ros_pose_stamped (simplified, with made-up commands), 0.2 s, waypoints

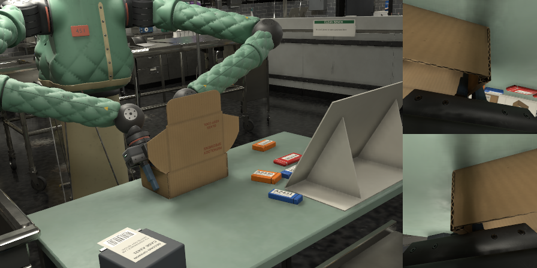R 838 -1 28, 55 15 -82, -26 97 0, 9. L 789 203 42, 59 16 -79, -26 97 0, 9. Base. Camera 1934 -337 504, -88 38 -28, 42 91 -6
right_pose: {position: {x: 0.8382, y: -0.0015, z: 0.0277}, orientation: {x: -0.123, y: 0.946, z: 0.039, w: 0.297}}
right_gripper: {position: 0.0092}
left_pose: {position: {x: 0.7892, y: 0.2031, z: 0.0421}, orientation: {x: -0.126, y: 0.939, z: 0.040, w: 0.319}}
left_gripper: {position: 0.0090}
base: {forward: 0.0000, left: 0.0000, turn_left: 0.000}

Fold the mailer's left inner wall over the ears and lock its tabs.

right_pose: {position: {x: 0.8403, y: -0.0037, z: 0.0233}, orientation: {x: -0.119, y: 0.941, z: 0.039, w: 0.314}}
right_gripper: {position: 0.0065}
left_pose: {position: {x: 0.7879, y: 0.2018, z: 0.0364}, orientation: {x: -0.125, y: 0.939, z: 0.042, w: 0.317}}
left_gripper: {position: 0.0066}
base: {forward: 0.0000, left: -0.0001, turn_left: -0.001}
